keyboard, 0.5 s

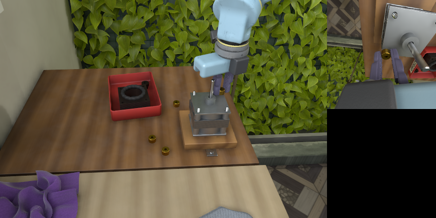R 143 357 518, 0 100 0, -92 0 -40, 17. Camera 463, 0 63 77, 100 -1 0

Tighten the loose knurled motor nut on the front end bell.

> s6 e49 x17
